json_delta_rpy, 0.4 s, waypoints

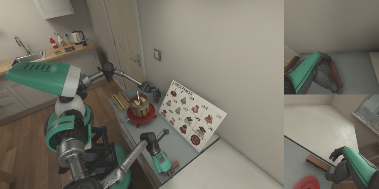R 455 -435 63, 8 1 -100, 19 -98 1, 44, tips 15 17 124, 23 76 125, 6 76 125, -10 40 66, -21 39 59. L 678 143 28, 18 -19 -97, -72 -69 0, 96, tips 15 11 123, 21 -106 124, 4 -105 125, -12 -98 122, -28 -96 107. Base. Camera 318 -680 831, 20 74 -64, 93 -35 -11

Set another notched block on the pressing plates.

{"right": {"position": {"x": 0.1, "y": 0.1, "z": -0.1}, "thumb": {"thumb_x": 0.1, "thumb_y": 0.0, "thumb_z": 0.0}, "ring": {"ring_x": 0.0, "ring_y": 0.0, "ring_z": 0.2}, "little": {"little_x": 0.3, "little_y": 0.0, "little_z": -0.1}}, "left": {"position": {"x": 0.3, "y": 0.1, "z": -1.5}, "rotation": {"roll": 0.1, "pitch": -0.1, "yaw": -0.1}, "thumb": {"thumb_x": -0.1, "thumb_y": 3.7, "thumb_z": -1.8}, "index": {"index_x": 0.0, "index_y": -2.3, "index_z": -2.0}, "middle": {"middle_x": 0.0, "middle_y": -3.0, "middle_z": -0.1}, "ring": {"ring_x": 0.0, "ring_y": -3.4, "ring_z": 0.0}, "little": {"little_x": -0.1, "little_y": -2.4, "little_z": -1.2}}}
